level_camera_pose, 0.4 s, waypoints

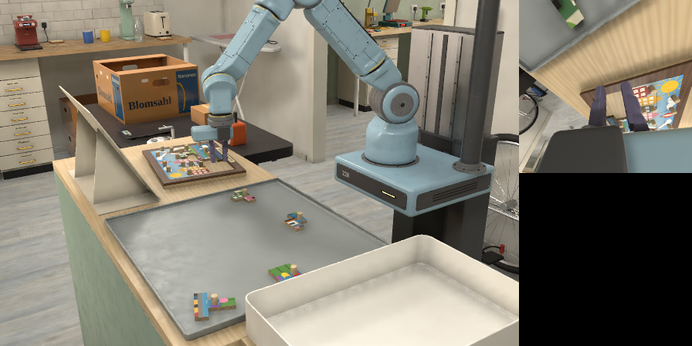R -110 473 1361, 0 100 0, -97 0 -24, 21. Base. Camera 1417, -1 36 93, 100 2 0
R473618590500600500403500476021 B500500500

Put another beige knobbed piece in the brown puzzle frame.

R486620569500600500402500521021
